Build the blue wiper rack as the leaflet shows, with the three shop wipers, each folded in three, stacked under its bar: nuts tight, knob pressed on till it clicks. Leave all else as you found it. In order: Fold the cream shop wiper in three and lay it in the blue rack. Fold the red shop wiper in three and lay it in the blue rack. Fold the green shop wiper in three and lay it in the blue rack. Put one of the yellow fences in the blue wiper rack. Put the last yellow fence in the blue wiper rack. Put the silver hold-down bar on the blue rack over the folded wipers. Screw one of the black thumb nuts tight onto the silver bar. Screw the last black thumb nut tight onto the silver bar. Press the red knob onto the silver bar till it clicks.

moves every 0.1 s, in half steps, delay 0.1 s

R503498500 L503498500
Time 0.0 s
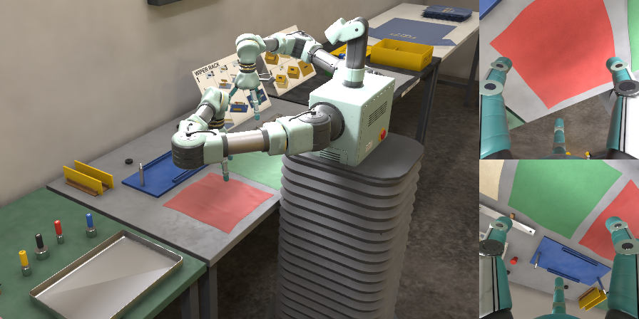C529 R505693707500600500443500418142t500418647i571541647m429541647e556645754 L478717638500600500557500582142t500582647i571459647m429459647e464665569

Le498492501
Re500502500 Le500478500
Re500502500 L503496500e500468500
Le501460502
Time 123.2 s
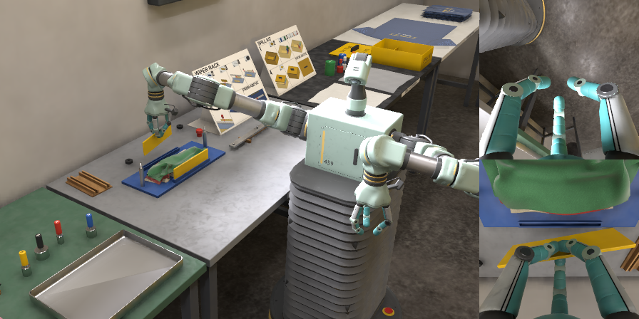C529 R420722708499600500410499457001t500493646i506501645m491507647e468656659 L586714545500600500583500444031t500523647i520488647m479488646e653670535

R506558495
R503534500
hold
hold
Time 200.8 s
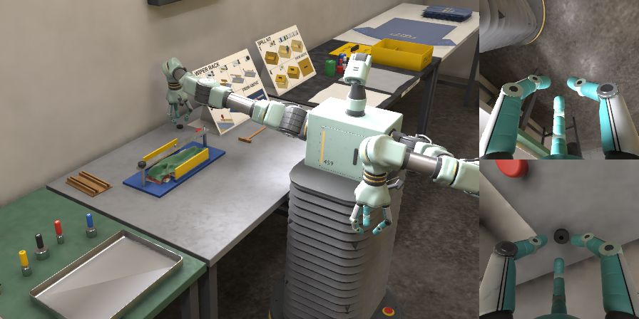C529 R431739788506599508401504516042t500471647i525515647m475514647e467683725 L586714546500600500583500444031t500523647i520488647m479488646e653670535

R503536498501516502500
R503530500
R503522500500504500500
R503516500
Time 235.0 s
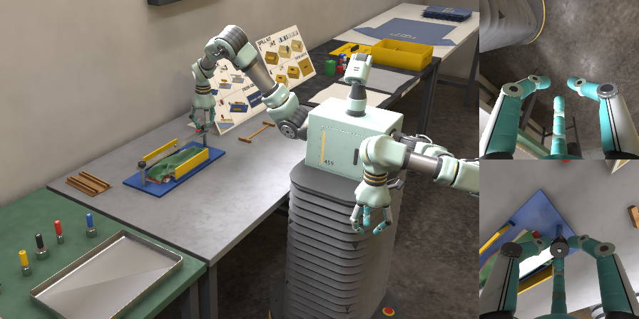C529 R462724734500600500598500481029t500478647i520511647m481511646e491624686 L586714545500600500583500444031t500523647i520488647m479488646e653670535

R502498503500560500500t500514494i483490491m516491491
R503496500500602500500t500510497i488493495m511494495
R503496500500628500500t500511496i486492494m513493494
R503498500500636500500t500512495i485492493m514492493
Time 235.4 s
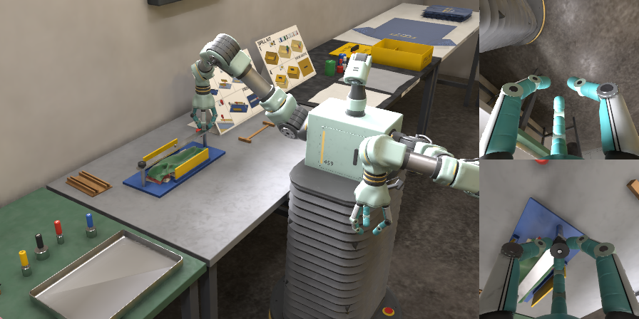C529 R462725734500600500582500443023t500480646i518510645m484509645e485629679 L586714546500600500583500444031t500523647i520488647m479488646e653670535

R503498500500636500500t500511495i486493493m512493494
R503498500500636500500
R503498500498634501500
R503498500498634501500t500510496i488494495m511494495
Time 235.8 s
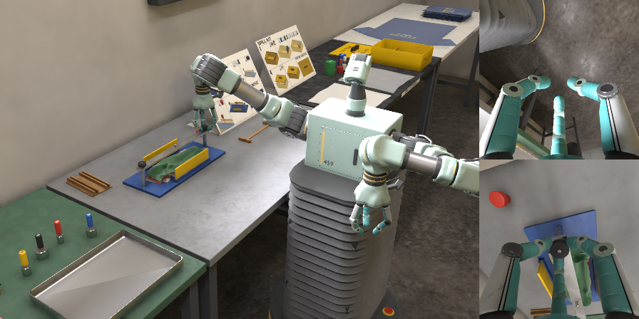C529 R462725735500600501510501401023t500480646i518510646m484509645e474643670 L586714546500600500583500444031t500523647i520488647m479488646e653670535

R503498500498636501500t500509496i489494495m510495495
R504498499500636500500
R504498499500636500500i490495495m509495495e468576486
R502498499500634500500i489497496m509494496
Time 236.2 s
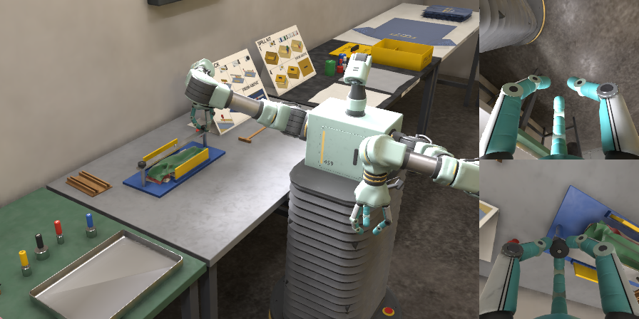C529 R462725735500600500431500427024t500480646i519508646m484510645e466657666 L586714546500600500583500444031t500523647i520488647m479488646e653670535

R502498499498636501500i487500495m509493495
R500498500498628501500i484505495m511492494
R500498500500608503500
R500498500500586500500i487505497m510491495
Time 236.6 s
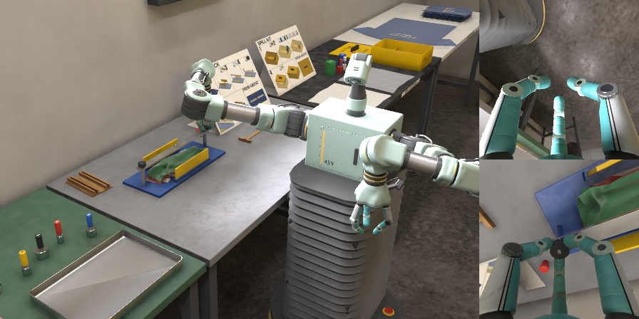C529 R462725735500600500400500502023t500480646i519505645m483512646e461671665 L586714546500600500583500444031t500523647i520488647m479488646e653670535

R500498500500572500500i487505496m509488494
R501498502500562500500m508485494
R501498502498540501500m507482494
Ri489504497m505480494
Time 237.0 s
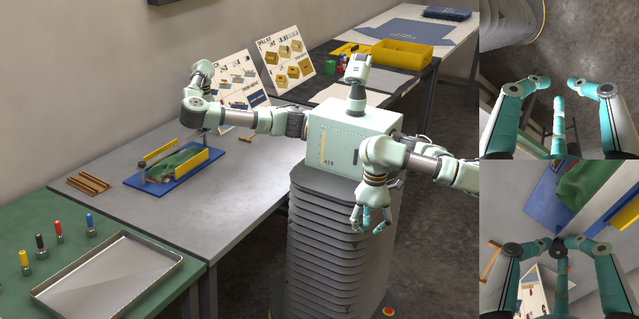C529 R462725734500600501411499545024t500480646i517507645m486517646e459679666 L586714545500600500583500444031t500523647i520488647m479488646e653670535

R504498502
hold
hold
Rt500512495i486504496m508476491
R504498502499504498500t500519490i477499489m516470483
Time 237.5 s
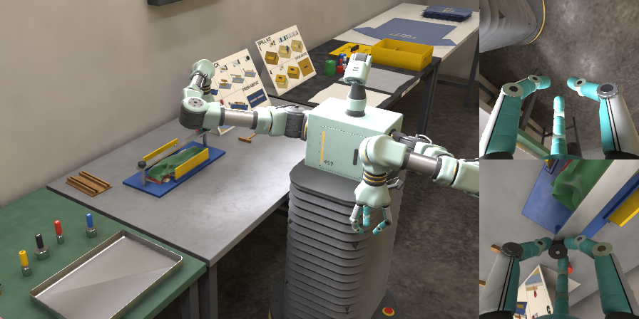C529 R462725734499600500412499548024t500480646i517507645m486516646e459680667 L586714546500600500583500444031t500523647i520488647m479488646e653670535

Rt500522488i474497486m519467479
R504498502499508498500m519467478
R506498501500526500500t500523488i475498487m518466479
R506498501500548500500i475499488
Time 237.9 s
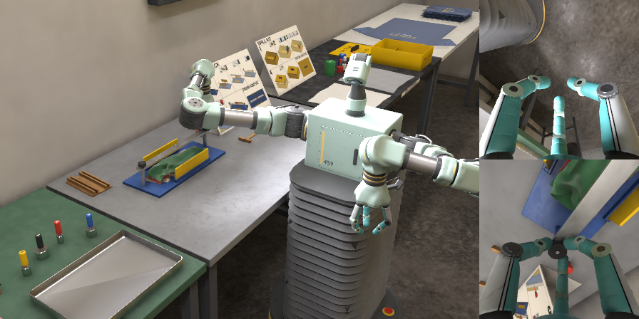C529 R461725734500600500413500550023t500480646i515507644m486516646e459680667 L586714545500600500583500444031t500523647i520488647m479488646e653670535

R507498503499564498500i476500488m517465479
R507498503499570498500
R508498504499572498500t501524487i478501490m515463479
R510496503499572498500
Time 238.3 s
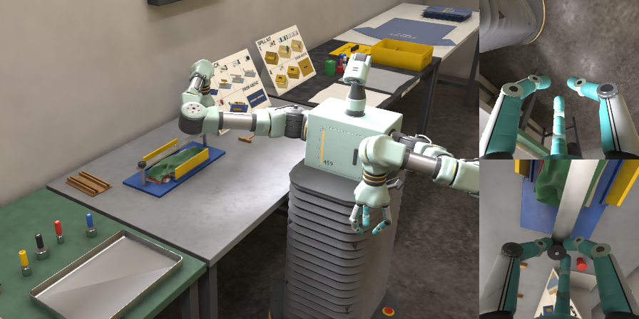C529 R461725734499600501437499578022t500480646i514507644m490519645e458685668 L585714546500600500583500444031t500523647i520488647m479488646e653670535

R510496503499572498500t501522487m511464481
R508496501499568498500t501522488i485494491
R506496498500550500500
Rt500523488i480482484m511478487
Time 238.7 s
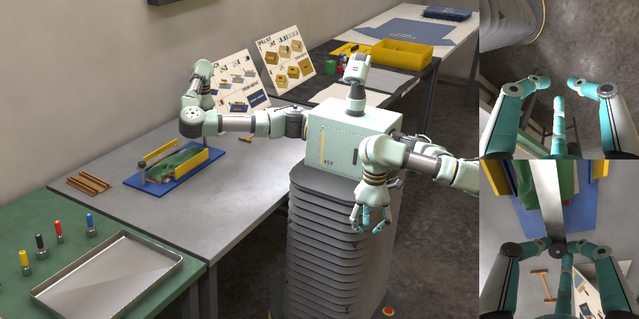C529 R462725735501600500474501596022t500479646i513513645m499517641e457690670 L586714546500600500582500443031t500523647i520488647m479488646e653670535

hold
hold
R500496497m508480489
R502496499502504503500t500516493i483488490m502483494
Rt500503498i497496498m489491502
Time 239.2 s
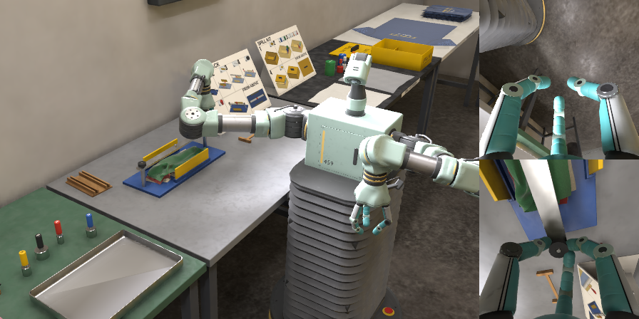C529 R462725735501600499479501598023t500479646i516511645m502518640e457691671 L586714546500600500583500444031t500523647i520488647m479488646e653670535

Rt500494500i508502501m477497505
Rt500493501i509503502m474499506
R503496498t500493501i511504503m476499505
Rt500496501i506503501m487500502
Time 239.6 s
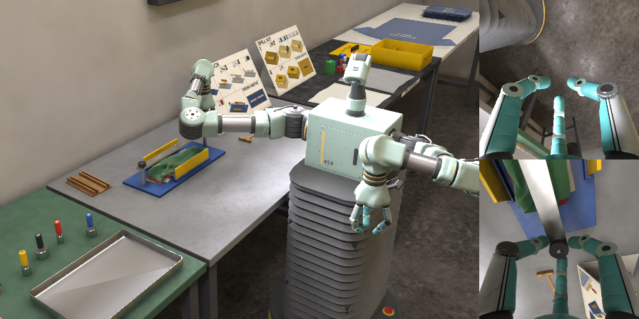C529 R462725735501600500480500598035t500473646i522513646m481515646e457691671 L586714545500600500583500444031t500523647i520488647m479488646e653670535

R501496502498496501500t500499500i502501500m496499500
R501496502498468501500t500501500i499500500m501498500
R503496500500436500500m503499500
R503496498500414500500
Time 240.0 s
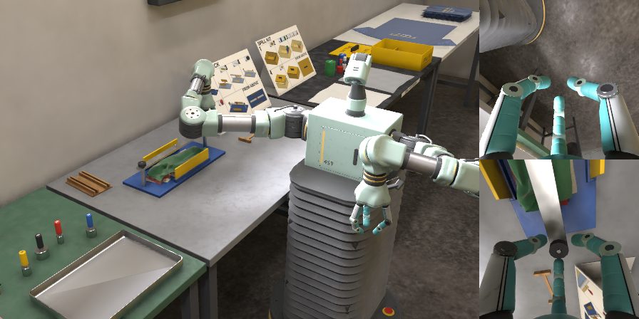C529 R462725735500600500475500597043t500471647i526515647m473515647e457690671 L586714546500600500583500444031t500523647i520488647m479488646e653670535

R503496498500406500500e508456477
R502496499500406500500
R502498499501412502500t500505500i496497500m504498500
R502498499500440500500i499498500m505497500
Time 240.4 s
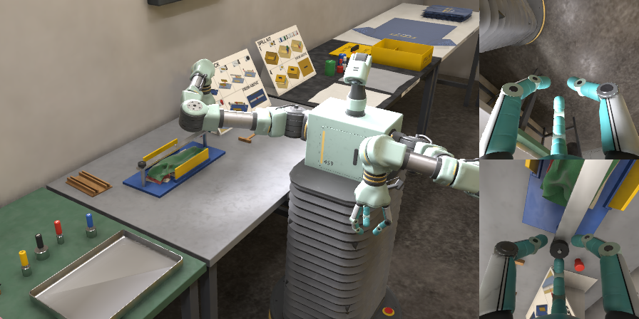C529 R462725735500600500422500562041t500472647i524517647m475514647e458683668 L586714546500600500583500444031t500523647i520488647m479488646e653670535

Rt500505500i500496499m505497500
Rt500505500m505497500
Rt500505500m505497500
Rt500501500m505497500
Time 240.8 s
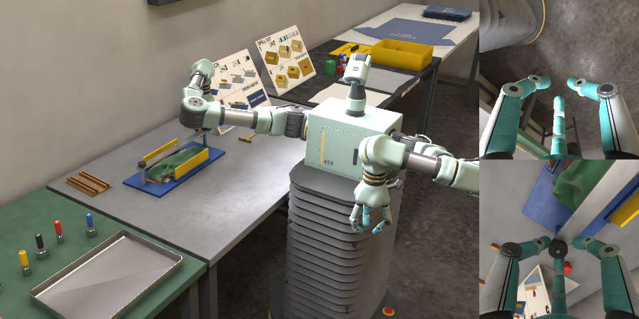C529 R462725735500600500411500546033t500478647i522520647m481511647e459679667 L585714546500600500583500444031t500523647i520488647m479488646e653670535

Rt500505498i496490498m506496497
Rt500514493i484483491m517490490
Rt500522489i474478484m526485482
Rt500524487i472477481m529483479
Ri480479485
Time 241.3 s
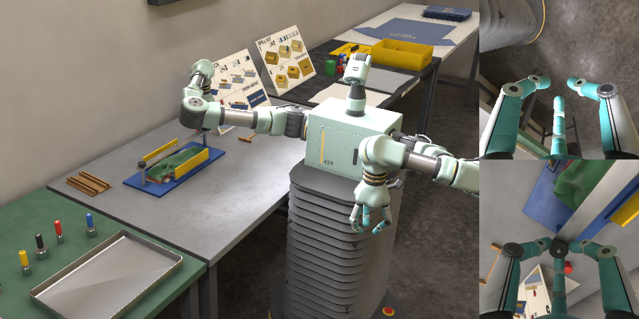C529 R462725735500600500411500546023t500481646i513514643m483511647e459679667 L586714546500600500583500444031t500523647i520488647m479488646e653670535

Ri482484488m529482479
Rm529481479
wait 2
R503496498498514501500
R503496498498526501500i481485488
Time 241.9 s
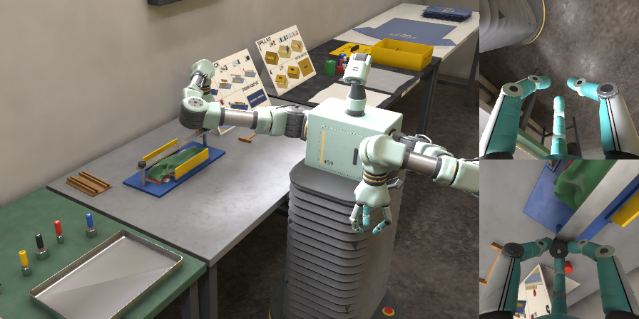C529 R462725735500600501411500546023t500481646i513514643m483511647e459680667 L586714546500600500583500444031t500523647i520488647m479488646e653670535

R503496498498536501500
R502496496498538501500i480486487m527479479
R502496496498538501500
R502496496498538501500t500522488i477488486m524476479
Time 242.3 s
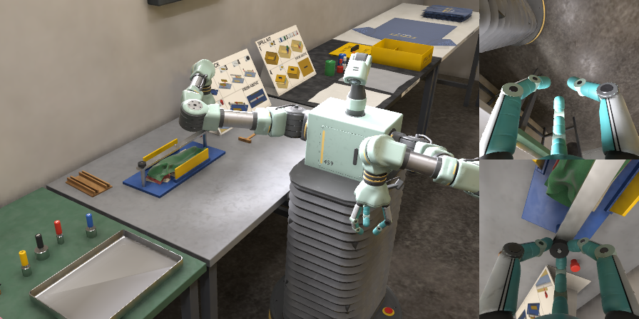C529 R462725735500600501422499562023t500481646i515513644m485513646e458682667 L586714546500600500583500444031t500523647i520488647m479488646e653670535

R502496496498540501500
R499496496498540501500i474488484m522478481
R499496496500540500500
R499496496500540500500
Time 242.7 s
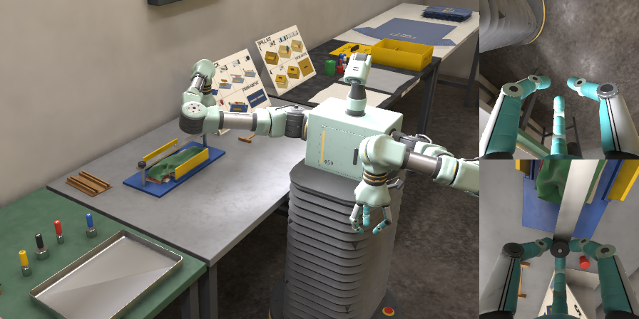C529 R463725735500600500437500578022t500481646i515515644m486510645e458685668 L586714546500600500583500444031t500523647i520488647m479488646e653670535

R499496496498540501500i478486485m521479482
R498494494498540501500i480484487m520479483
R498494494498540501500
R496494495501538502500
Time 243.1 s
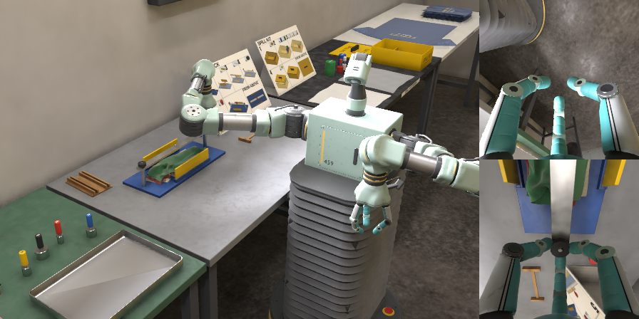C529 R463725735501600500456500590021t500481646i513516644m488510645e457688669 L586714546500600500583500444031t500523647i520488647m479488646e653670535

R496494495500528503500i479484485m518478483
hold
hold
R498496497500506500500
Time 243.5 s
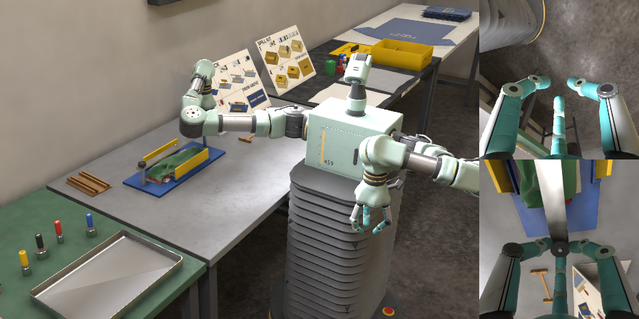C529 R463725735500600500468500595021t500481646i514515644m488510645e457690670 L586714546500600500583500444031t500523647i520488647m479488646e653670535

Ri477486485m517476484
hold
Rt500517492i482489489m516483488
R498494497500502503500t500506498i494496497m505493497
R498494497500498503500t500499500i501500500m499500500
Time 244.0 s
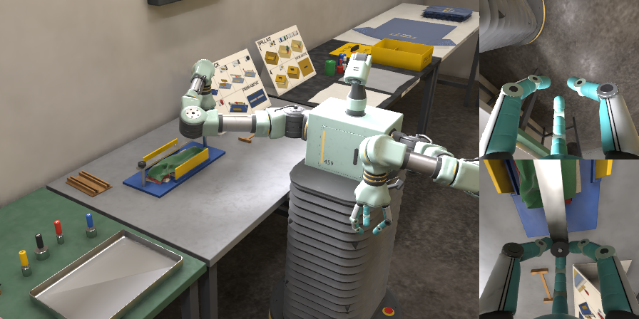C529 R463725735501600500468500595021t500481646i514516644m488511645e457690670 L586714546500600500583500444031t500523647i520488647m479488646e653670535

R498494497500494503500t500498500i502501500m498500500
R500494497500492500500t500497499i503501500m499500499
Rt500496500i504502500m499500499
Rt500493500i509501501m492502499
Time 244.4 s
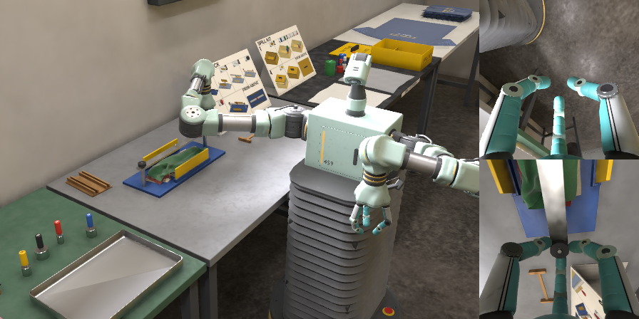C529 R462724734500600500464500593028t500478646i515517644m484514647e457689669 L586714546500600500583500444031t500523647i520488647m479488646e653670535

Rt500494501i509500502m490502500
Ri507498502m490502500
R503496500t500498500m495501500
R503492500i501498501m500499500
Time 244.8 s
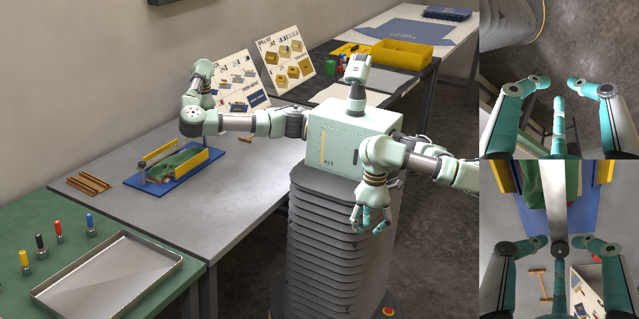C529 R462724734500600500464500593042t500472647i524517646m475515646e457689669 L586714546500600500583500444031t500523647i520488647m479488646e653670535

R502472503500498500500
R498454511500494500500
R492456533503482498500
R483472555506470495500
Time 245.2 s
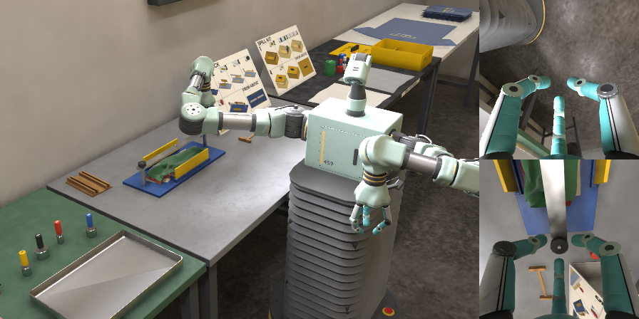C529 R462720735500600500463500593042t500471646i525515647m475515646e457685670 L586714546500600500583500444031t500523647i520488647m479488646e653670535

R477492574508462494500
R474504580507460493500
R477516581507458493500e497510557
R481524573507458493500e498516548
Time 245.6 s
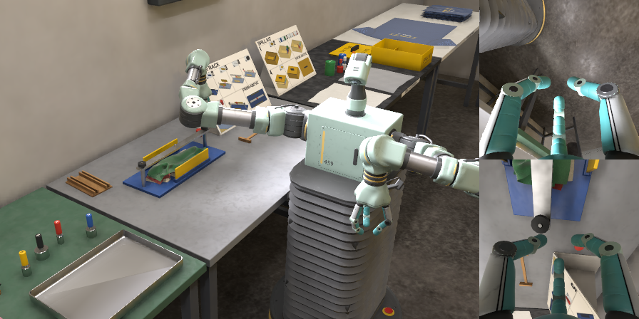C529 R458718747504600504444498583042t500471646i525515647m475514646e457684680 L586714546500600500583500444031t500523647i520488647m479488646e653670535

R487532561507458493500e498528531
R493540552507460493500
R496546545507466493500
R499550543505472494500
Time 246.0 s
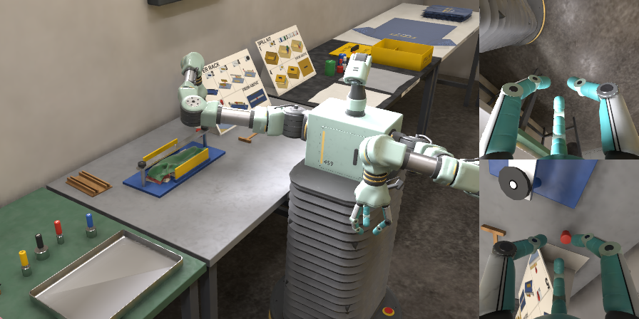C529 R455724759507599510424499565042t500471646i525515647m475514646e456687688 L586714546500600500583500444031t500523647i520488647m479488646e653670535

R498550541
R499548540502492499500
R500532527
hold
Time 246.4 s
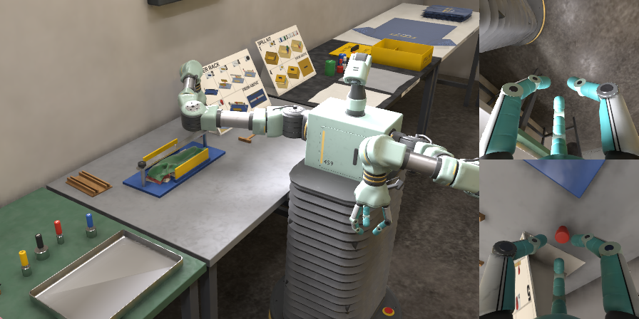C529 R454734767509599513416501555042t500471646i525515647m475514646e456694693 L586714546500600500583500444031t500523647i520488647m479488646e653670535

hold
hold
hold
hold
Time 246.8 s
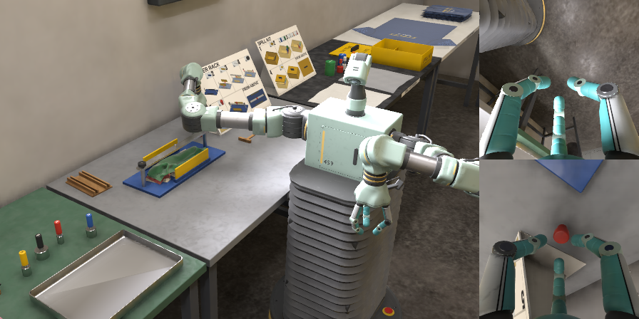C529 R454736768509599513416501554042t500471646i525515647m475514646e457696694 L586714546500600500583500444031t500523647i520488647m479488646e653670535

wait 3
R502514499
R502530499
R502536499
R504530499
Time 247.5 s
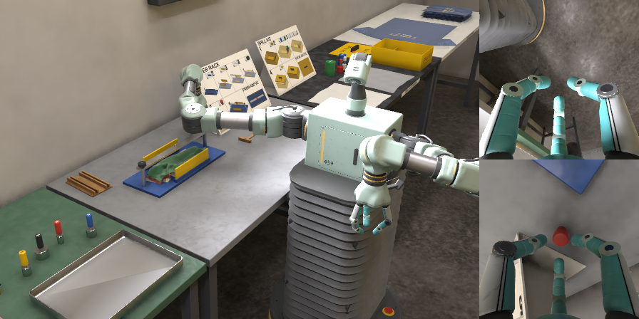C529 R454738768509599513416500554042t500471646i525515647m475514646e457698694 L586714546500600500583500444031t500523647i520488647m479488646e653670535

R504524499
R503518500
hold
hold
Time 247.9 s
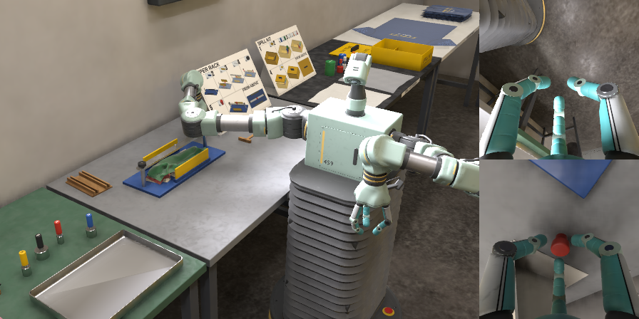C529 R454744768509599513416500554042t500471646i525515647m475514646e457701693 L586714546500600500583500444031t500523647i520488647m479488646e653670535

R503498500
R503498500t500503501i496497500m503498501
Rt500504501
R503498500t500505500i495497500m504498500
Rt500506500i495497500m505497500
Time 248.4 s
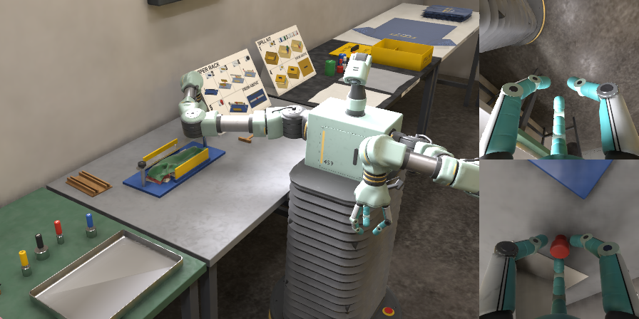C529 R454744768509599513416500554038t500473647i523513647m476513647e457701693 L586714546500600500583500444031t500523647i520488647m479488646e653670535

Rt500506500i495497500m505497500
Rt500505500i495497500m505497500
Rt500506500i498499500m505497500
Rt500506498i493496497m507496497
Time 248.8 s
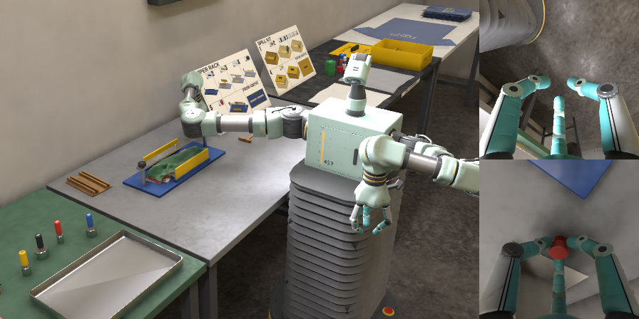C529 R454744768509599513416500554027t500479647i519511647m481511647e457701693 L586714546500600500583500444031t500523647i520488647m479488646e653670535

Rt500514493i482489490m517490490
Rt500521488i473484482m526485482
Rt500517491i478487486m520488487
Rt500516492
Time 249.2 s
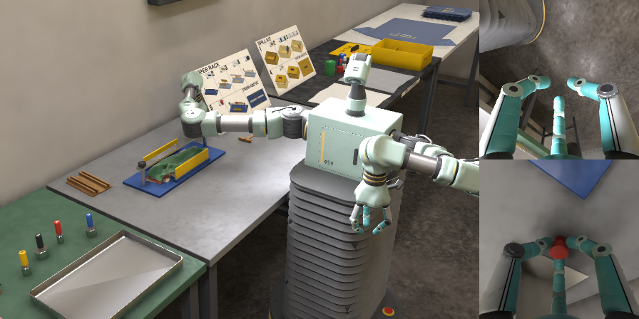C529 R454744768509599513416500554024t500480647i518510647m483510647e457701693 L586714546500600500583500444031t500523647i520488647m479488646e653670535

Rm519488489
Ri479488487
hold
hold
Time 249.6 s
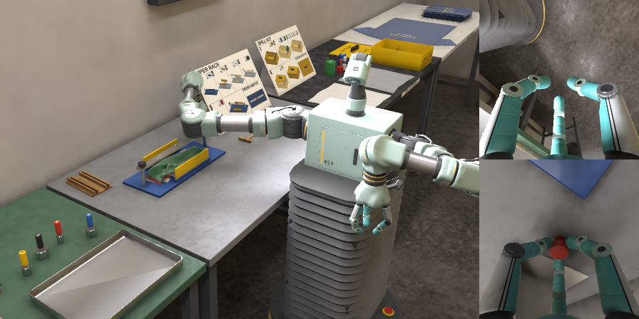C529 R454744768509599513416500554023t500481646i517510646m483510646e457701693 L586714546500600500583500444031t500523647i520488647m479488646e653670535

R499470496
R499442488
R496420478500498500500
R495412469500494500500
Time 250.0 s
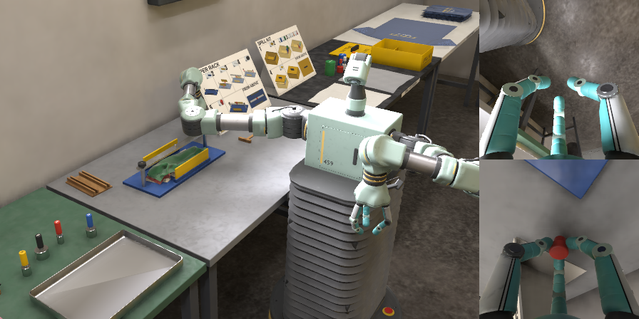C529 R454738766509599513416500554023t500481646i517510646m483510646e456699692 L586714546500600500583500444031t500523647i520488647m479488646e653670535

R491410454498488501500
R488408442498484501500
R487412431500482500500t500517491i478487486m521488488
R485420425500480500500t500520490i475485484m524487486
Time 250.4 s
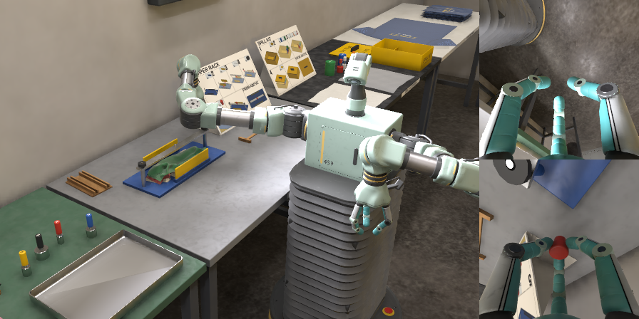C529 R451722758507599513412500548023t500481646i517510646m483510646e456688686 L586714546500600500583500444031t500523647i520488647m479488646e653670535

R483434416500480500500t500518491i477486485m522488487
R480450408500480500500t500516492i479487487m519489489
R478468398500480500500
R476482389499480498500
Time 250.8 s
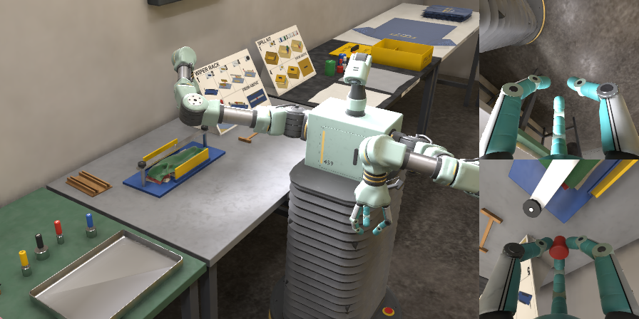C529 R447711742506599515407500536023t500481646i517510646m483510646e458679672 L586714546500600500583500444031t500523647i520488647m479488646e653670535

R474494383499480498500
R473500378499482498500
R473504378500488500500
R473504378500492500500
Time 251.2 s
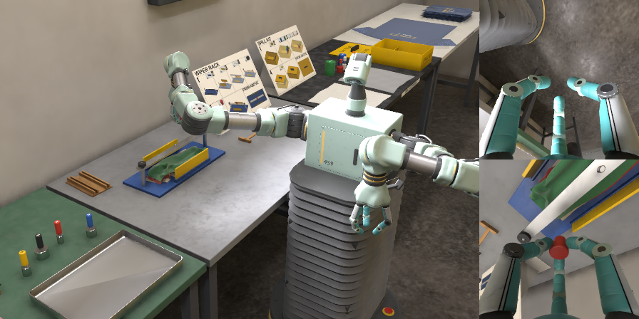C529 R442711720504599516403500525023t500481646i517510646m483510646e462679654 L586714546500600500583500444031t500523647i520488647m479488646e653670535

R473504378
R475502384e541510421
R485500422
R493498463
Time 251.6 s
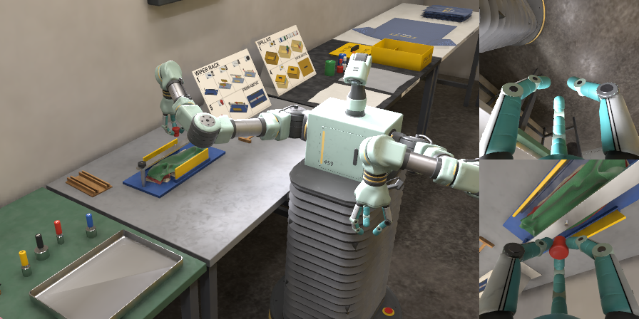C529 R437712698504599516402500522023t500481646i517510646m483510646e469682638 L586714545500600500583500444031t500523647i520488647m479488646e653670535

hold
hold
hold
hold
